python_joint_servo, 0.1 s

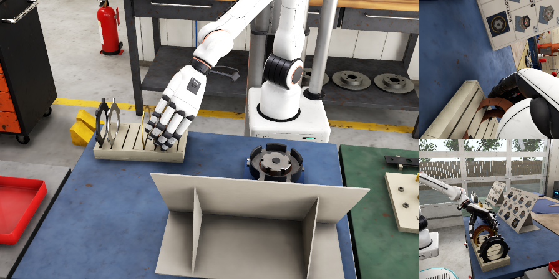R joints 40 -8 119 -12 27 -54, 468 -383 72, -8 -58 -81, 100 -4 -8, 115, tips 21 -2 177, 30 138 178, 6 131 178, -18 131 173, -39 133 152. Torso joints 349. Base. Camera 1537 -221 850, -79 -3 -61, -4 100 1
arm.servo_j([0.690, -0.147, 2.080, -0.212, 0.465, -0.939])
arm.gripper.move(0.115)
arm.move_thumb(0.021, -0.002, 0.177)
arm.move_index(0.030, 0.138, 0.178)
arm.move_middle(0.006, 0.131, 0.178)
arm.move_ring(-0.018, 0.131, 0.173)
arm.move_little(-0.039, 0.133, 0.152)
torso.move(0.349)
base.move(0.000, 0.000, 0.000)

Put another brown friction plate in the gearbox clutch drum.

arm.servo_j([0.691, -0.147, 2.081, -0.207, 0.461, -0.942])
arm.gripper.move(0.104)
arm.move_thumb(0.022, 0.012, 0.179)
arm.move_index(0.029, 0.124, 0.180)
arm.move_middle(0.006, 0.139, 0.178)
arm.move_ring(-0.018, 0.140, 0.172)
arm.move_little(-0.040, 0.140, 0.149)
